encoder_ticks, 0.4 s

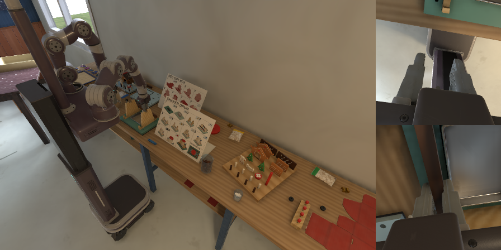R joints -31 67 21 64 0 28 121, 458 51 81, 0 0 -100, -100 -1 0, 15. L joints -11 0 59 117 -2 4 13, 266 150 213, -1 0 -100, 0 -100 0, 36. Torso joints 922. Base. Camera -254 -1021 993, 57 50 -65, 66 -75 0
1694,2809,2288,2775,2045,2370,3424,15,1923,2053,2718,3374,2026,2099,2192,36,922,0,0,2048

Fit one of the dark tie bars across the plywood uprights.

1696,2810,2288,2775,2045,2370,3422,0,1919,2053,2717,3373,2027,2100,2195,36,922,0,0,2048
